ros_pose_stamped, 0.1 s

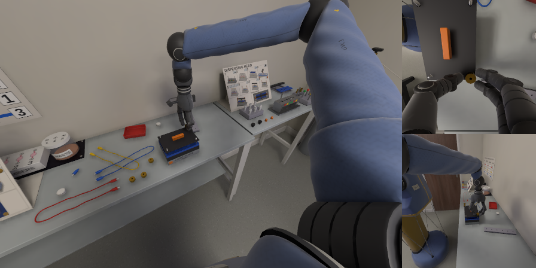R 718 -208 123, 0 0 -100, 100 4 0, 24, tips 0 -24 177, 15 23 178, -15 23 178. Base. Camera 133 -38 591, 69 -29 -66, -39 -92 0
pose: {position: {x: 0.7180, y: -0.2084, z: 0.1234}, orientation: {x: -0.692, y: -0.722, z: 0.002, w: 0.001}}
gripper: {position: 0.0242}
thumb: {thumb_x: 0.0000, thumb_y: -0.0238, thumb_z: 0.1770}
index: {index_x: 0.0152, index_y: 0.0226, index_z: 0.1778}
middle: {middle_x: -0.0152, middle_y: 0.0231, middle_z: 0.1784}
base: {forward: 0.0000, left: 0.0000, turn_left: 0.000}

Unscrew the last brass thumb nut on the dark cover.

pose: {position: {x: 0.7189, y: -0.2081, z: 0.1225}, orientation: {x: -0.755, y: -0.655, z: 0.001, w: 0.001}}
gripper: {position: 0.0241}
thumb: {thumb_x: 0.0000, thumb_y: -0.0240, thumb_z: 0.1770}
index: {index_x: 0.0152, index_y: 0.0227, index_z: 0.1778}
middle: {middle_x: -0.0152, middle_y: 0.0225, middle_z: 0.1784}
